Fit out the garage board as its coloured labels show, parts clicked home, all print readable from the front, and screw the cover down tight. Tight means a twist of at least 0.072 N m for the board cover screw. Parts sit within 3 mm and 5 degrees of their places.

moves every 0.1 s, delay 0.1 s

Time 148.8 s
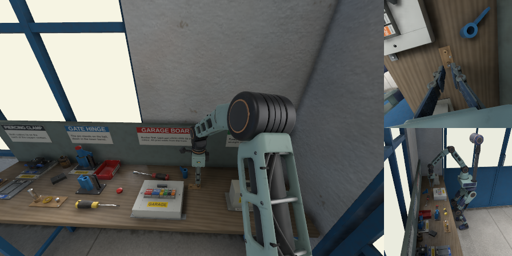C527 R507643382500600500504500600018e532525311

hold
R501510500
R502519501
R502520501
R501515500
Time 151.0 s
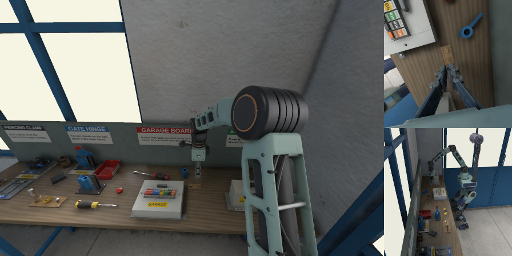C527 R504628378499600501504500600008e531519303

R458485458
R457502457
R467521466
R478531477
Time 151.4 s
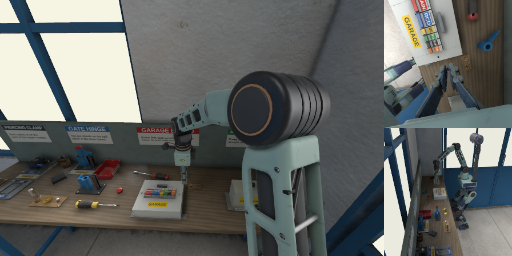C527 R488628361501600501504499600008e526514294

R489524489
R496511496
hold
hold
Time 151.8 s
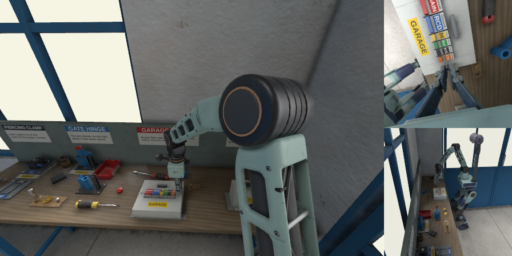C527 R485635358500600500504500600008e525516296

hold
R500501501
R500503501
R499505500
R500506500
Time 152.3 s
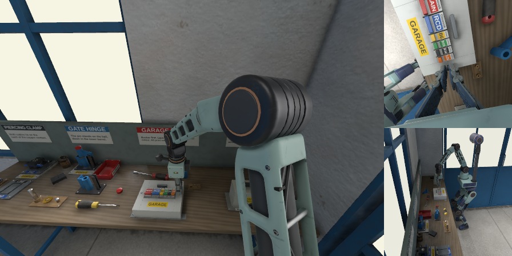C527 R484636358500600500504500600008e524516297

R500506500
R500505500
hold
hold
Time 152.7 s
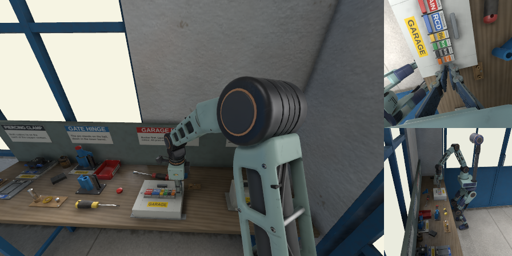C527 R485638358500600500504500600008e524517298

hold
R500504500
R500507500500502500500
R500505500500512500500
R500501500501524500500
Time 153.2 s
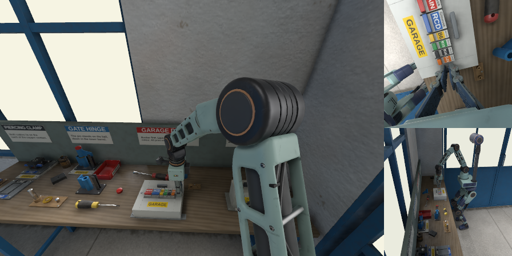C527 R485639358500600500507500600008e524517299

R499501500501529500500
R499501500500528500500
R499501500500518500500
R499501500500506500510
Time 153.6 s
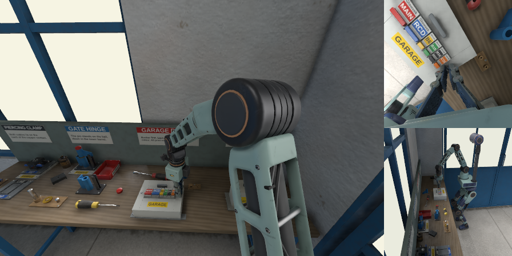C527 R485639358500600500542500591008e522517298

R499501500500501500505
R499501500500500500500
hold
hold
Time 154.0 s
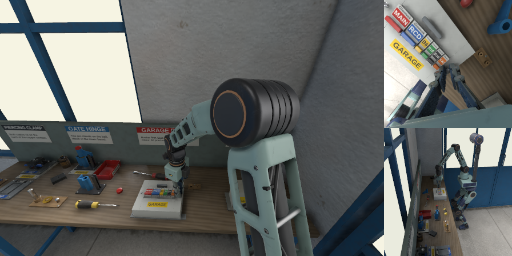C527 R484639358500600500547500588013e521517297

hold
R500495500
R500490500500499500494
R500491501500500500487
R500498501500496500500
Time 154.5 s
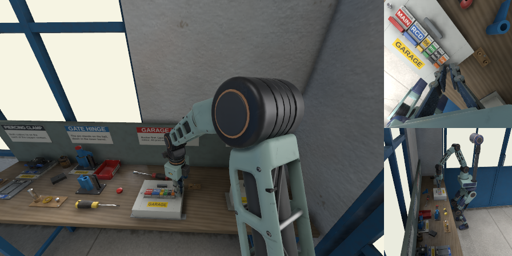C527 R485636359500600500547500588004e522516296

R500501501500477500500
R501501500500456500500
R501500500500446500500
R500500500499444500500
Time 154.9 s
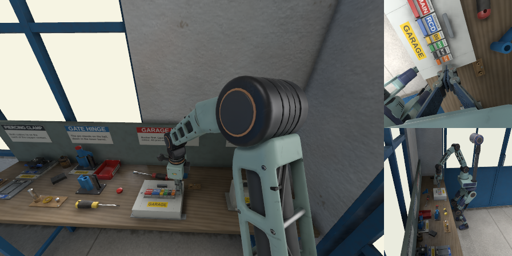C527 R485637359500600501494499600000e525516297

R500500500499445500500
R501500500500445500500
R500500500500445500500
R500501500500445500500
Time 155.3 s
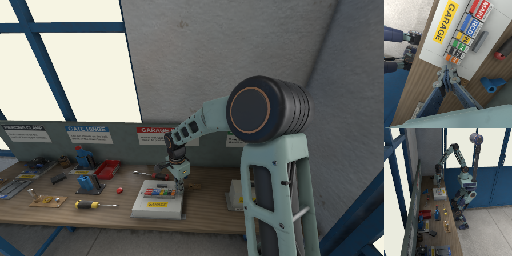C527 R485637359500600500422500563000e529517300

R500501500499444500500
R500500499499444500500
R500500500500444500500
R500502500500449500500
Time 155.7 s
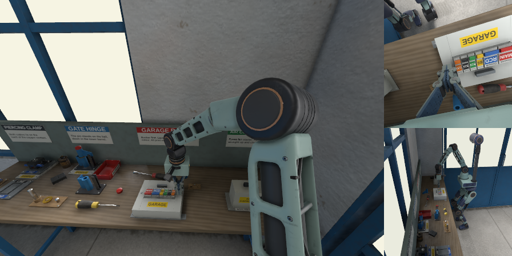C527 R485637358500600500401500485000e535519303

R500505500500468500500
R500509500500492500500
R500508500500523500500
R500508500500548500500
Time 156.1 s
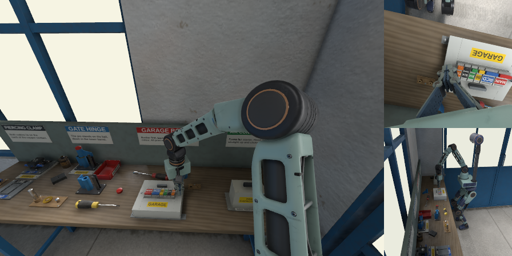C527 R484638359500600501405500470000e535520305

R500508500500559500500
R500508500500561500500
R500508501500561500500
R499508501500561500500
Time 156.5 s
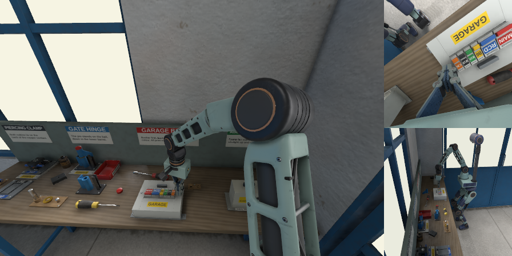C527 R485638359500600500410500545000e531518302

R499507501500562500500
R499507501501561500500
R499507501501561500500
R499507501500561500500
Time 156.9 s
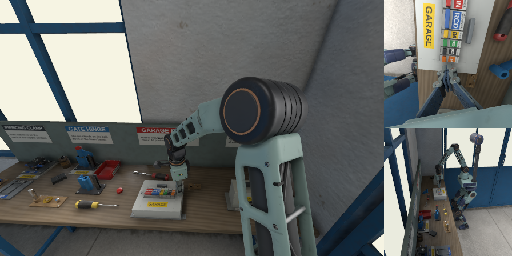C527 R484638359500600501479499598000e525517299

R499507502500561500500
R499507502500560500500
R500507502501562501500e485500495
R500507502501561501500
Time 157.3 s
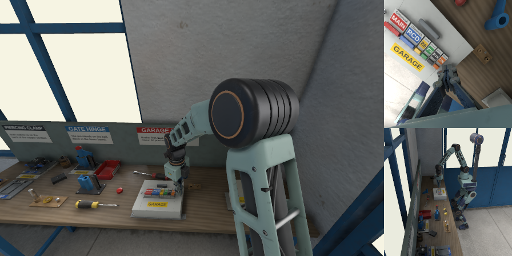C527 R484638359500600500572500569000e519516296

R500507502500561500500
R500507502500561500500
R500507501500561500500
R500506501500562500500
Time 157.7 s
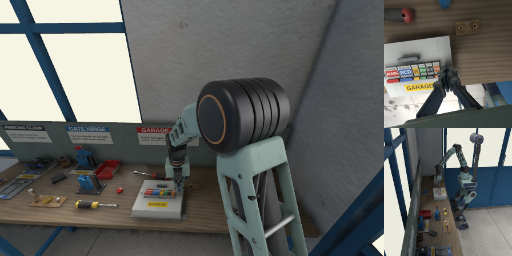C527 R485638359499600500599501487000e514516294

R500506501500561500500
R500506501500560500500
R500506501500561500500
R500506501500562500500
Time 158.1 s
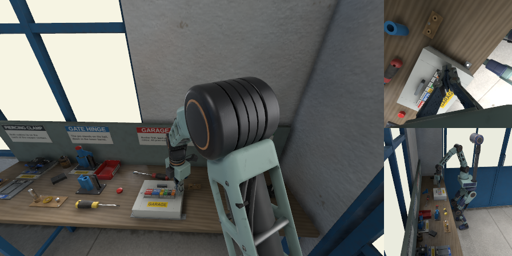C527 R485638359499600500562501422000e511516292

R500506501500562499500
R499506500500561500500
R499506500500561500500
R499506500500561500500
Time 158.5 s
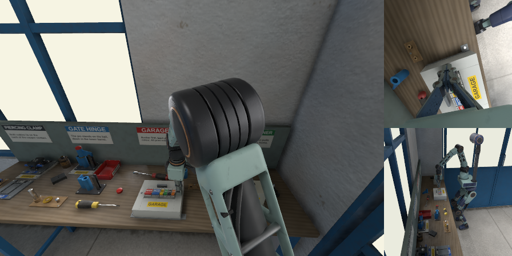C527 R485638359500600501466500406000e505517290

R499506500499561500500
R499506500500557500500
R499506500500537500500
R498506500500514500500
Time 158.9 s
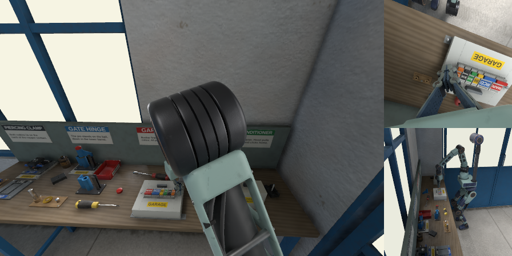C527 R485639359500600501411500454000e500518288

hold
hold
R498500500
R499495500500496500500
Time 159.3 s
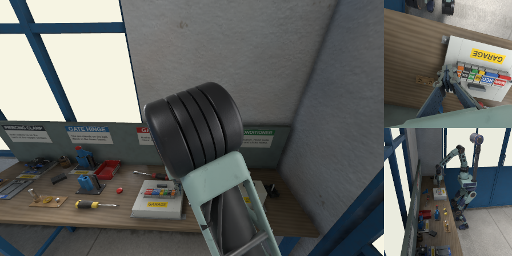C527 R485638359500600500410500456000e500518288

R499495500500476500500
R500496500500453500500
R500499501500443500500
R500500501500441500500
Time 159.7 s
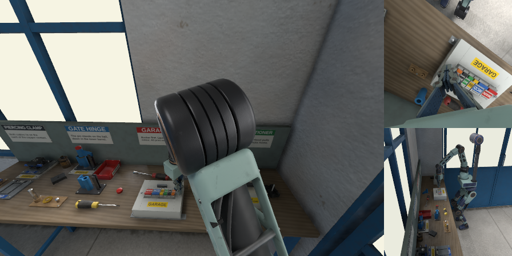C527 R485637358500600500440501420000e503517287

R500500500500440500500
R500500500500441500500
R500500500500441500500
R500500500500440500500
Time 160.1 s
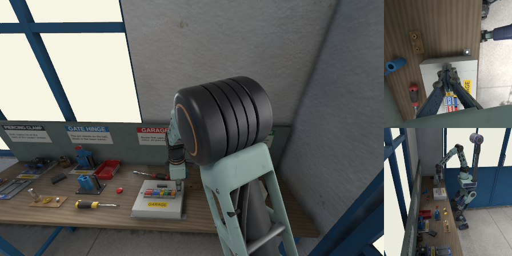C527 R485637359500600501535500406000e509516290

R501500500499440500500
R501500500499441500500
R500501500500441500500
R500501500500440500500
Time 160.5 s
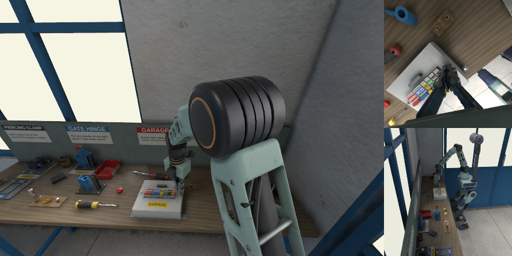C528 R485637359500600500591500459000e513516292

R500500500500440500500
R500500500500441500500
R500500500500441500500
R500500500499440500500
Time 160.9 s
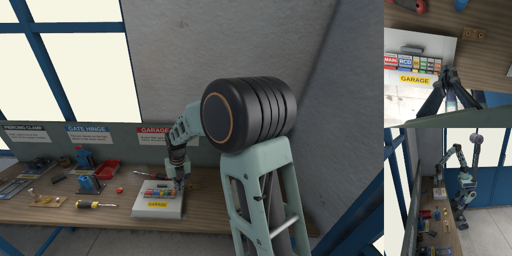C527 R485637359500600501583500556000e518516294

R500500500499441499500
R500501500500440500500
R500501500500441500500
R501500500500440500500
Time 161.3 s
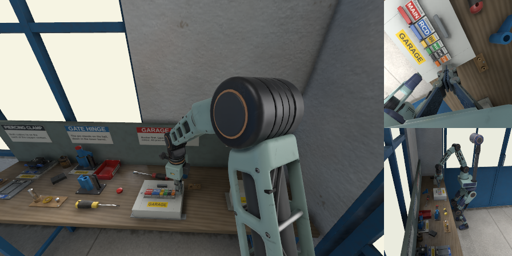C527 R485637359500600500509500600000e522516296

R500500500500440500500
R500501500499440500500
R500501500499441499500
R500500500500440500500
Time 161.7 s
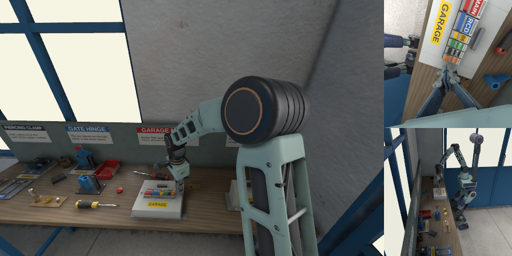C528 R485637358500600500428500569000e527517299

R500500500500440500500
R501501500500441500500
R500501500499440500500e510503506
R500501500499444500500
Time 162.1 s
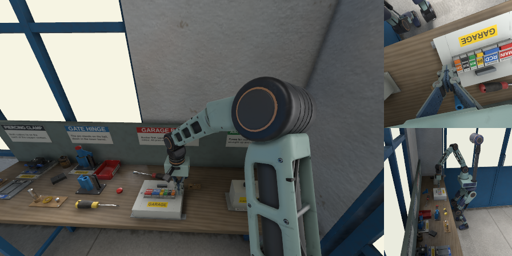C527 R485637358500600500401500487000e532518302

R500505500500465500500
R501509500500492500500
R500508500500523500500
R499508500500547500500
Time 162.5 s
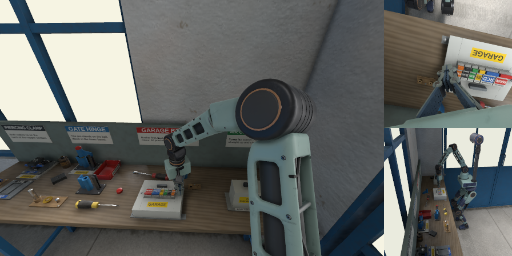C527 R484638359500600500404500471000e532519303

R499508500500558500500
R499508500500561500500
R499508501500562500500
R499507501500561500500
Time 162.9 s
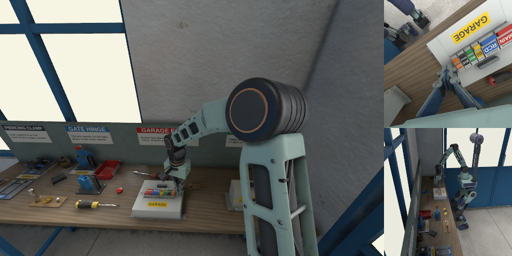C527 R485638359500600500416500554000e527517301

R499507501501562500500
R499507501501561500500
R499507502500561500500
R499507502500561500500
